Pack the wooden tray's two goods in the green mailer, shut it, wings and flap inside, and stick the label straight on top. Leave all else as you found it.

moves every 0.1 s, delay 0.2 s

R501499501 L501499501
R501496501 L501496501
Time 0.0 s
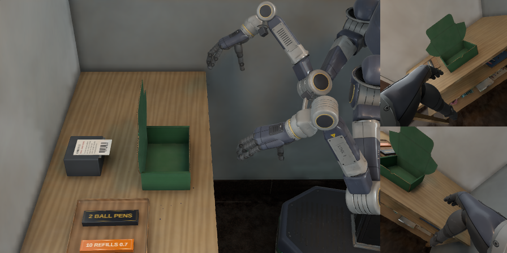C538 R535714606489599488401489493096t515488623i521606624m504606625r487607622l472604602e608714576 L553718492488598515599513490096t515512623i521394624m504394625r487393622l472396602e625735467

R501490501e500491500 L501489501e499490500
R501483501e501483500 L501482500e501483501
R502479501e501479500 L502479500e502480502
R502482501e501483500 L502483501e501484501
R501490500e500490500 L501490501e500490501
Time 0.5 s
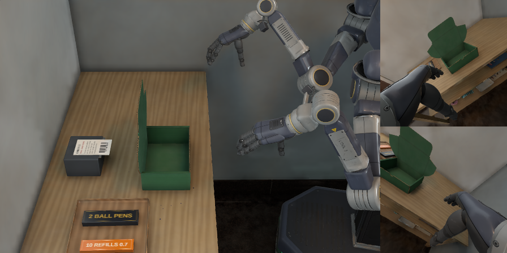C538 R535706606489599488401489493096t515488623i521606624m504606625r487607622l472604602e608708576 L553710492488598515599513490096t515512623i521394624m504394625r487393622l472396602e625728467

hold
hold
hold
hold
R506499514
R511499527
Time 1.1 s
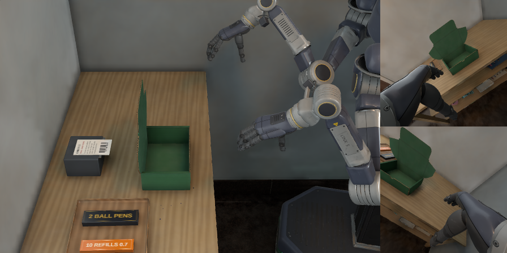C538 R535705605490599488401489493096t515488623i521606624m504606625r487607622l472604602e609705576 L553709492488598515599513490096t515512623i521394624m504394625r487393622l472396602e625726467

R515500538
R517499545e482495517
R517499545e481493519
R516499540e482493519
R513500532e486490513
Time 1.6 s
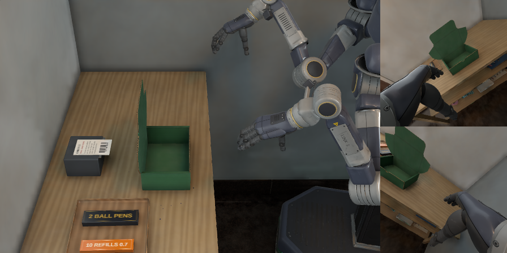C538 R541705623489599488401489493096t515488623i521606624m504606625r487607622l472604602e601704584 L553709492488598515599513490096t515512623i521394624m504394625r487393622l472396602e625726467

R510500523e491486506
R505499512e495490502
R502499504
hold
R501499501
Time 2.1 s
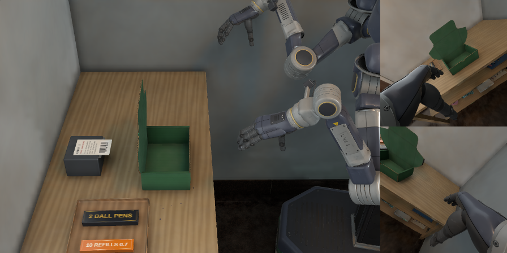C538 R546705636490599488401489493096t515488623i521606624m504606625r487607622l472604602e596699588 L553709492488598515599513490096t515512623i521394624m504394625r487393622l472396602e625726467

hold
hold
R502499501
hold
hold
R502500501
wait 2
R501499501 B502502502
B508509506
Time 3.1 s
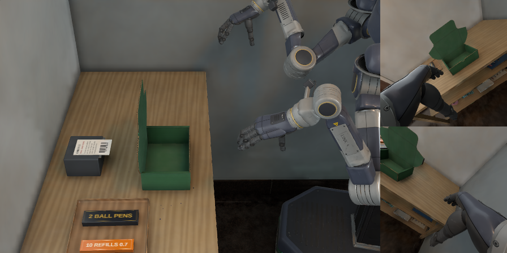C538 R546705636490599488401489493096t515488623i521606624m504606625r487607622l472604602e596699588 L553709492488598515599513490096t515512623i521394624m504394625r487393622l472396602e625726467

B517519513
B525528520
L497502497 B532536525
B537542529
B540546532
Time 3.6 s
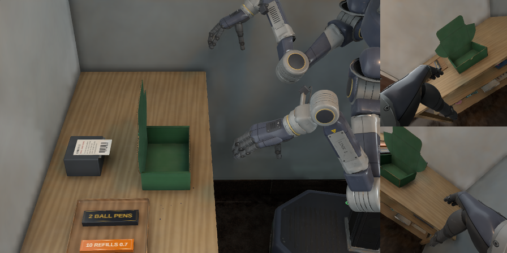C538 R530704620490599488401489487096t515488623i521606624m504606625r487607622l472604602e583699575 L545709477487598514599513496096t515512623i521394624m504394625r487393622l472396602e619726455

B540547533
B539546532
B537543529
B532537526
B526529521
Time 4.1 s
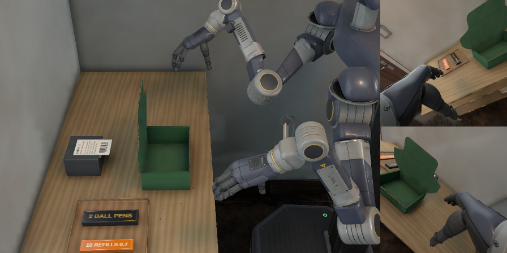C538 R499704582492599487404489475096t515488623i521606624m504606625r487607622l472604602e557699544 L532709442486598513599513508096t515512623i521394624m504394625r487393622l472396602e608726430

B519521515
B510511508
hold
hold
hold
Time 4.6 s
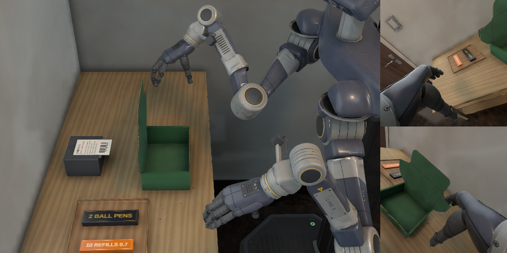C538 R489704566493599487405489471096t515488623i521606624m504606625r487607622l472604602e548699531 L528709428485598512598513513096t515512623i521394624m504394625r487393622l472396602e604726419

hold
hold
hold
hold
hold
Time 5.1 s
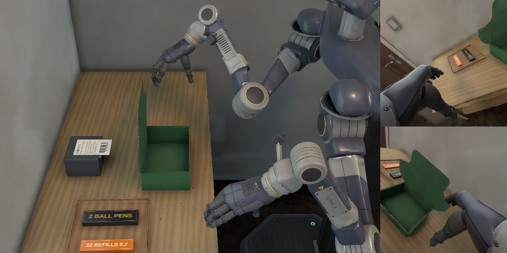C538 R489704567493599487405489471096t515488623i521606624m504606625r487607622l472604602e548699531 L528709429485598512598513513096t515512623i521394624m504394625r487393622l472396602e604726420

hold
hold
L503488501
L504479504
L496485518498501501500
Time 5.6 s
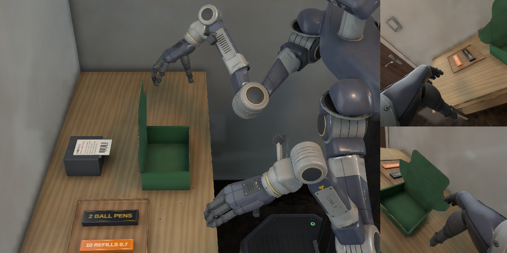C538 R489704567493599486405489471096t515488623i521606624m504606625r487607622l472604602e548699531 L528705429485598512598513513096t515512623i521394624m504394625r487393622l472396602e604724419

L485497532497502503500
L478509538497502503500
L476516538497502503500e483508506
L478517535496502503500
L481515530497502503500
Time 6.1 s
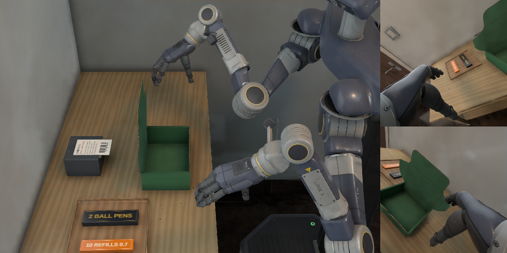C538 R489705567493599486405489471096t515488623i521606624m504606625r487607622l472604602e548699531 L520707444482598508598517509096t515512623i521394624m504394625r487393622l472396602e595723418

L486511524498502503500
L490508517
L495504509499500501500
hold
hold
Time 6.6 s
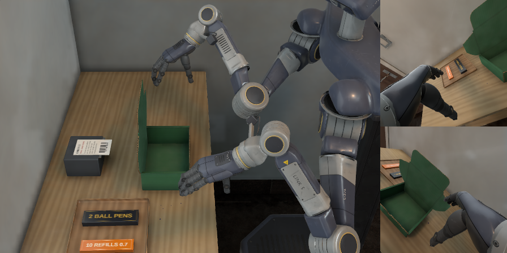C538 R489704567493599486405489471096t515488623i521606624m504606625r487607622l472604602e548699531 L512713455479598504598521506096t515512623i521394624m504394625r487393622l472396602e589726421

hold
hold
hold
L502498502
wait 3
R501499501
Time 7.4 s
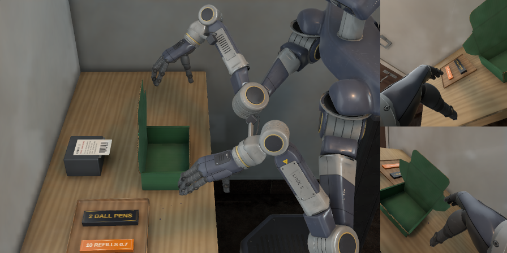C538 R489704567493599486405489471096t515488623i521606624m504606625r487607622l472604602e548699531 L512713455479598504598521506096t515512623i521394624m504394625r487393622l472396602e589726421

R499496502500500502500
R497490504500500504500e496500504
R495484505500501506500e494502507
R493478506501501509500e492504510
R492472507501500512500e490504513
R491466508501499514500e487503516
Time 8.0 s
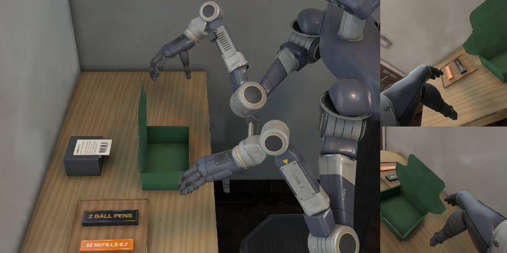C538 R485696569481597488407478471096t515488623i521606624m504606625r487607622l472604602e546700534 L512713455479598504598521506096t515512623i521394624m504394625r487393622l472396602e589726421

R492461507502499516500e486503519
R494457505503498517500e485505522
R497455503504496518500e484505526
R500454499505494518500e484505528
R503456494507493518500e485506531
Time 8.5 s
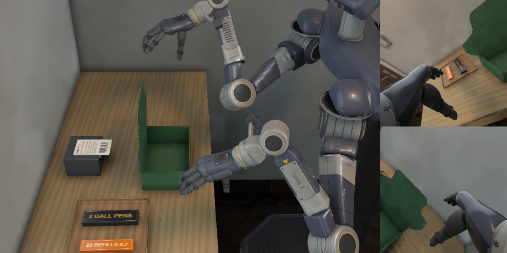C538 R481676571456589491417455466096t515488623i521606624m504606625r487607622l472604602e538702545 L512713455479598504598521506096t515512623i521394624m504394625r487393622l472396602e589726421

R507460489509491517500e486507534
R511467483510489515500e487506537
R513475478512488512500e489506538
R514485476513487510500e491506542
R513493477513487507500e493505545
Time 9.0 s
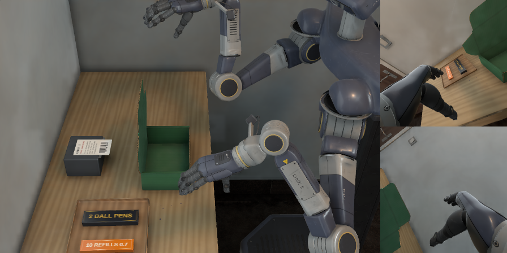C538 R484654562432573497443444440096t515488623i521606624m504606625r487607622l472604602e530704564 L512713455479598504598521506096t515512623i521394624m504394625r487393622l472396602e589726421

R509499481512489504500e494502550
R503502488509493502500e497498555
R497506495505496499500e501496558
R492511500502498496500e506494558
R490518504501499493500e511494557
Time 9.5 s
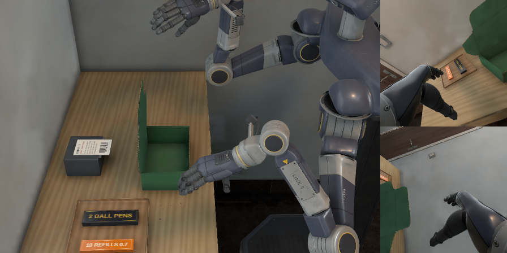C538 R485656554429571500454454424096t515488623i521606624m504606625r487607622l472604602e528703592 L512713455479598504598521506096t515512623i521394624m504394625r487393622l472396602e589726421

R491524508500500491500e515493554
R491529511498502489500e519493551
R492533515497503487500e522493547
R494535518496504485500e524493544
R496536520495506485500e525494539
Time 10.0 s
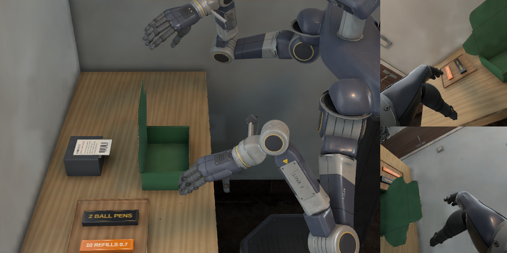C538 R481672560446584501443464426096t515488623i521606624m504606625r487607622l472604602e536699621 L512713455479598504598521506096t515512623i521394624m504394625r487393622l472396602e589726421

R497534522494507485500e524494532
R499532522494507486500e524495528
R500529521494507487500e523494525
R501526520494507489500e521495520
R502521517494506491500e518498515
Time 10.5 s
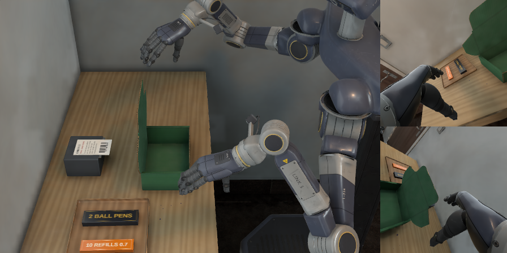C538 R480689570468595498427474437096t515488623i521606624m504606625r487607622l472604602e549696638 L512713455479598504598521506096t515512623i521394624m504394625r487393622l472396602e589726421

R503516514495505492500e514496512
R503512511497505494500e510498508
R502507507498503497500e507500505
R501503503499501499500e503500502
R501501501e500500500
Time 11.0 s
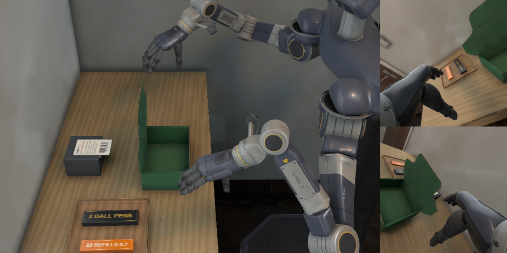C538 R481698577480598492418479446096t515488623i521606624m504606625r487607622l472604602e557694644 L512713455479598504598521506096t515512623i521394624m504394625r487393622l472396602e589726421

Re499498500
hold
hold
hold
R504501503501497500500e505497504
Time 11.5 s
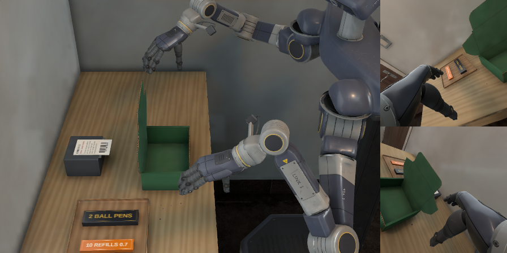C538 R481698577480598492418479446096t515488623i521606624m504606625r487607622l472604602e557694645 L512713455479598504598521506096t515512623i521394624m504394625r487393622l472396602e589726421

R510504507502493500500e514490511
R515506512502490500500e524485517
R519508516501488500500e531482519
R520509518499489500500e536480519
R518508518498491500500e535482516
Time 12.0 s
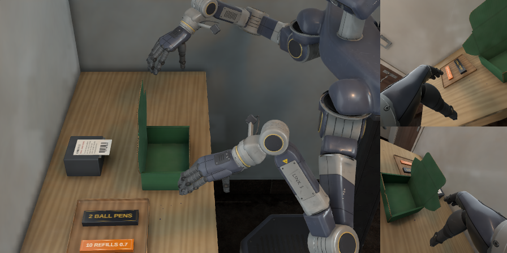C538 R487701582481598492427481435096t515488623i521606624m504606625r487607622l472604602e567688651 L512713455479598504598521506096t515512623i521394624m504394625r487393622l472396602e589726421

R514505515497494501500e528484510
R509503510e519488506
R505502505e508493502
hold
hold
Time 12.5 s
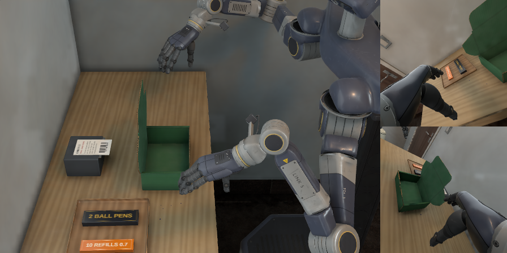C538 R493704589481597488433478429096t515488623i521606624m504606625r487607622l472604602e580680657 L512713455479598504598521506096t515512623i521394624m504394625r487393622l472396602e590726421

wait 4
R501499499
hold
R502499499
hold
R501499500
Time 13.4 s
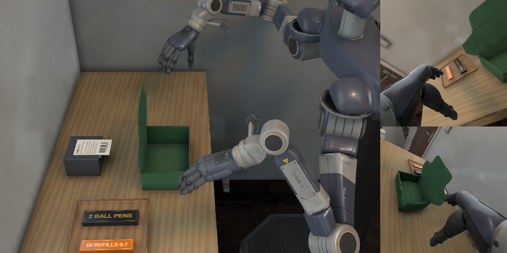C538 R493704588482597488433478429096t515488623i521606624m504606625r487607622l472604602e580680657 L512713455479598504598521506096t515512623i521394624m504394625r487393622l472396602e590726421

hold
L500501500500502499500
L497503501499505498500
L494506503497508496500
L491510505496512494500
L488513506495516493500
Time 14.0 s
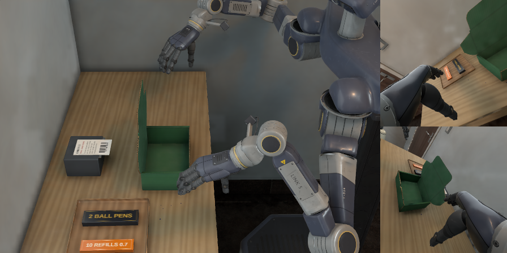C538 R493704588481597488433478429096t515488623i521606624m504606625r487607622l472604602e580680657 L510715456484599503599516497096t515512623i521394624m504394625r487393622l472396602e588725421

L486515508495520493500
L484517509494523492500
L482519509494525492500e480486495
L480519509495526493500e479484495
L479519510496527494500e477485498
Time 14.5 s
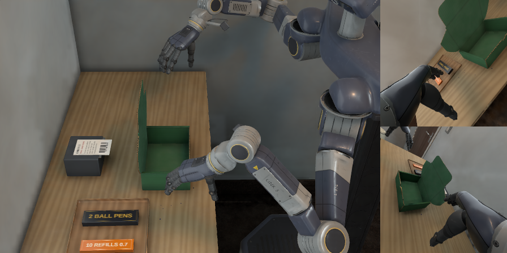C538 R493704588481597488433478429096t515488623i521606624m504606625r487607622l472604602e580681657 L503723460498600497592501460096t515512623i521394624m504394625r487393622l472396602e580720419

L477519510497528496500e476484501
L476518509498529497500e475483502
L475517508499528499500e474483504
L473515507500526502500e474483506
L472513506501524504500e475482507
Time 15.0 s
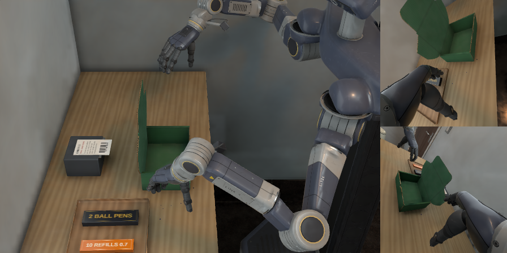C538 R493704588481597488433478429096t515488623i521606624m504606625r487607622l472604602e580681657 L488735465502600491554491416096t515512623i521394624m504394625r487393622l472396602e566710419

L471511505501521505500e476483509
L471508503501519507500e477483510
L471505501501517509500e479483510
L472503500501514509500e482484510
L473500499501512509500e483485511
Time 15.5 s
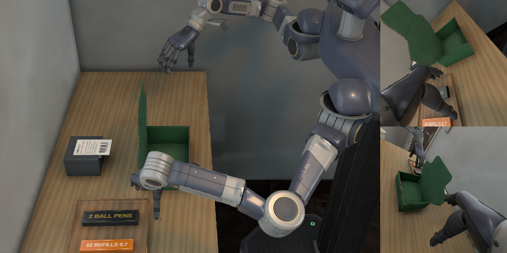C538 R493704588481597488433478429096t515488623i521606624m504606625r487607622l472604602e580681657 L472740467490599494523496403096t515512623i521394624m504394625r487393622l472396602e553700424

L476498499500510510500e484489511
L479497498500508509500e488491510
L483497498500506508500e490492508
L487497498500504506500e492494507
L492498499499503504500e495494505
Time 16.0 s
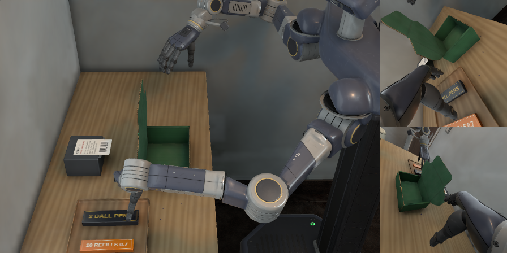C538 R493704588481597488433478429096t515488623i521606624m504606625r487607622l472604602e580681657 L459739466473596498506499400096t515512623i521394624m504394625r487393622l472396602e545694429

L496498499
L499498499500500501500
hold
L502500500
hold
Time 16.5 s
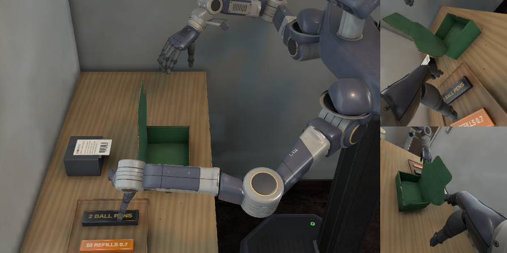C538 R493704588481597488433478429096t515488623i521606624m504606625r487607622l472604602e580681657 L456738466470595498503499400096t515512623i521394624m504394625r487393622l472396602e544692430

L500504501t500496501i500505501m500505500r500505500l500503502
L497513503
L494521506i500506501m500505500r500505500l500503502
L493525507500500501500t500493500i500506500m500505500r500505500l500504502
L493526506t500494500m500505500r500505500
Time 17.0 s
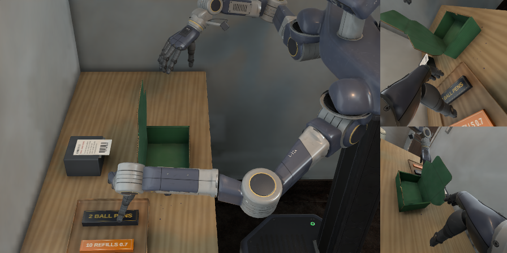C538 R493704588481597488433478429096t515488623i521606624m504606625r487607622l472604602e580681657 L454745468470595498503499400093t515508624i521401626m504399625r488399622l472399604e543695432

L494523503t500495500i500504500m500505500r500505500l500503501
L494520501t500495500i500505500m500505500r500505500
L495517500t500494500i500505500m500505500r500505500
L497514500t500494500i500504500m500505500r500505500l501506503
Lt500494500i500505500m500505500r500505500l501514504
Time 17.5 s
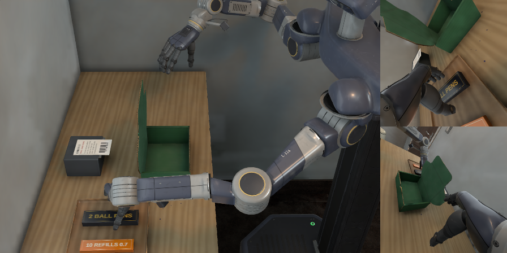C538 R493704588481597488433478429096t515488623i521606624m504606625r487607622l472604602e580681657 L450756469469595498503499400076t515499624i521409625m504407625r488406622l472403606e539700439

Lt500494500i500505500m500505500r500505500
Lt500495500i500505500m500505500r500505500
Lt500495500i500505500m500505500r500505500l500504500
Lt500495500i500505500m500505500r500505500l500503500
Lt500495500i500505500m500505500r500505500l500503500
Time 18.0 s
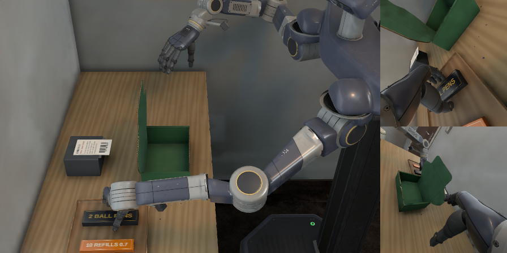C538 R493704588481597488433478429096t515488623i521606624m504606625r487607622l472604602e580681657 L450758469469595498503499400061t515491624i521416625m504414625r488414622l473417610e539701441

Lt500496500i500505500m500505500r500505500l500503500
Lt500496500i500505500m500505500r500505500l500503500
Lt500496500i500505500m500505500r500505500l500503500
Lt500496500i500505500m500505500r500505500l500503500
Lt500496500i500505500m500505500r500505500l500503500
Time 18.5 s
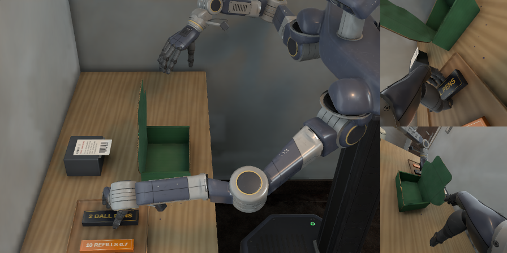C538 R493704588481597488433478429096t515488623i521606624m504606625r487607622l472604602e580681657 L450758469469595498503499400046t515484624i521423625m504422625r488422622l473422610e539701441

Lt500501500i500501500m500505500r500505500l500503500
L501500500m500502500r500505500l500503500
Lt500493499i500504499r500505500l500504500
Lt501483497i500508498m500502499
Lt501476495i500512497m500504498
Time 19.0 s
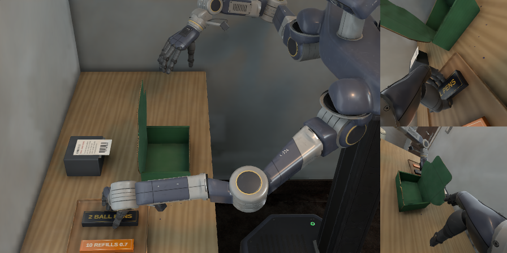C538 R493704588481597488433478429096t515488623i521606624m504606625r487607622l472604602e580681657 L449758469469595498503499400043t515484624i521426625m504426626r488429622l473427610e538701441

Li500511498r500503499
Li500512498m500506499r500504499l500501500
hold
hold
L504488498
L508475495e505489486
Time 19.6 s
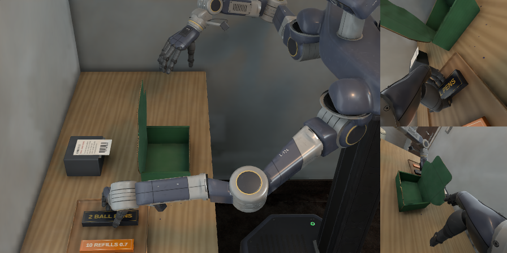C538 R493704588481597488433478429096t515488623i521606624m504606625r487607622l472604602e580681657 L449758469469595498503499400039t515481624i521427625m504427625r487430621l473430610e539701441

L513466494500498500500e512486477
L520464496500495500500e518489472
L528469499500490500500e528494467
L534478502500486500500e534496466
L538484505500484500500e535496469
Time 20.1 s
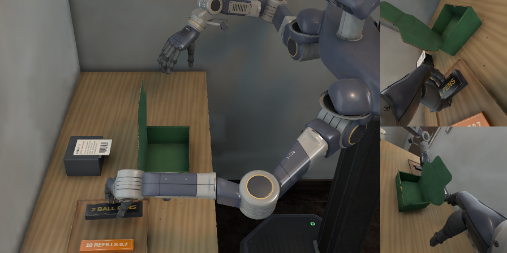C538 R493704588481597487433478429096t515488623i521606624m504606625r487607622l472604602e580681657 L456744467469595496509499400039t516481624i521427625m504426625r487431621l473430610e548696427

L539486507501483500500e533494474
L538488508501482500500e531490478
L537489509501482500500
L535490512501483499500
L530491515501483499500
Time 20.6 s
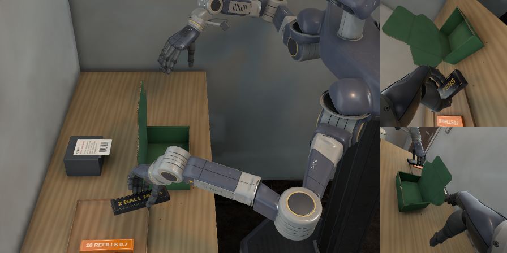C538 R493704588481597488433478429096t515488623i521606624m504606625r487607622l472604602e580681657 L478735470472595485543499410039t516481624i521427625m504426625r487431621l473430610e567691412

L524493519500482500500
L519495523500482499500
L513496527500482499500
L508497531500482500500
L503499536501482500500e463494521
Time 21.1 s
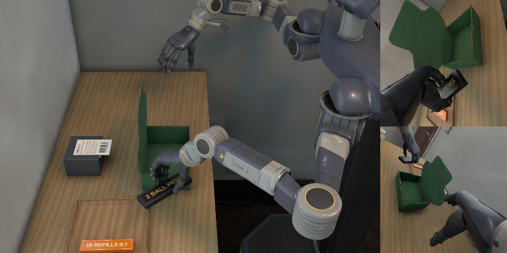C538 R493704588481597488433478429096t515488623i521606624m504606625r487607622l472604602e580681657 L490732479478595478568499426039t516481624i521427625m504426625r487431621l473430610e566684412

L499500539501482500500e456495530
L496500541500482500500e453497537
L495501542500482500500
L495500542500482500500
L496501541500482500500
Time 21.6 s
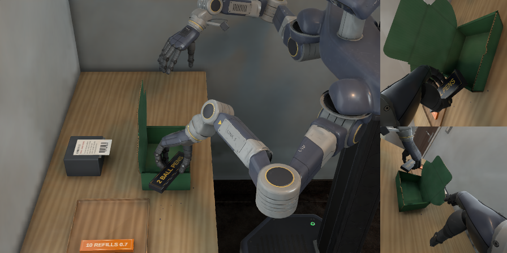C538 R493704588481597488433478429096t515488623i521606624m504606625r487607622l472604602e580681657 L490732500486595472588499453039t516481624i521427625m504426626r487431621l473430610e543682429

L496501541500482500500e469501554
L495501541500483501500e474499558
L496501538500484501500e481500553
L497501533500486500500e487501547
L497500526500489500500
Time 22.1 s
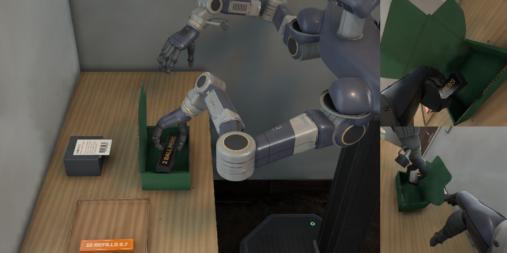C538 R493704588481597488433478429096t515488623i521606624m504606625r487607622l472604602e580680657 L487733522496595469599499485039t516481624i521427625m504426626r487431621l473430610e527683459

L498500518500492501500
L500499509500496501500
hold
hold
hold
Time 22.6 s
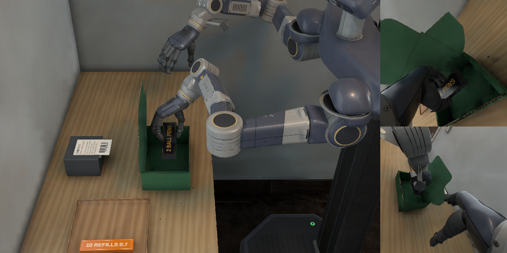C538 R493704588481597487433478429096t515488623i521606624m504606625r487607622l472604602e580681657 L486734533501595469600499501039t516481624i521427625m504426626r487431621l473430610e525683471

hold
L500499499
L500500498
hold
hold
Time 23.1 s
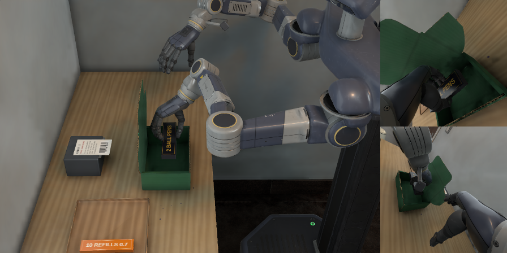C538 R493704588481597487433478429096t515488623i521606624m504606625r487607622l472604602e580681657 L485734533501595469600499501039t516481624i521427625m504426626r487431621l473430610e525683471

hold
L500512499501499500500
L499526499
L500535499e501516503
L500538500e502517502
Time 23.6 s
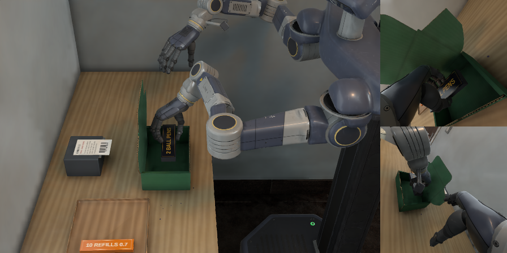C538 R493704588481597487433478429096t515488623i521606624m504606625r487607622l472604602e580681657 L485740533502595469600499502039t516481624i521427625m504426626r487431621l473430610e525686471

L501534500e502517504
L501527500e502514503
L501519499e502511501
L501512499e501506502
L501506499
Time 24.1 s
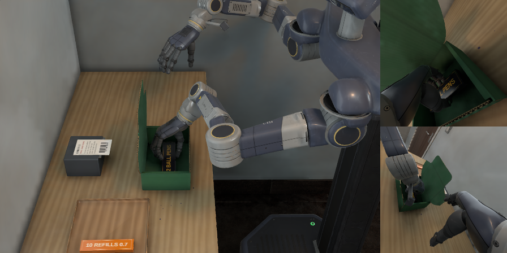C538 R493704588481597487433478429096t515488623i521606624m504606625r487607622l472604602e580681657 L485757533502595469600499502039t516481624i521427625m504426626r487431621l473430610e526694472

hold
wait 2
L501498499t500489499i499506499m500503499r501501500
Lt501500500i500501500m500501500r500501500
L501497499t500501500i500498500m500498500r500498500l500498500
L501495499501499500500t500502500i500497500m500497500r500497500l500497500
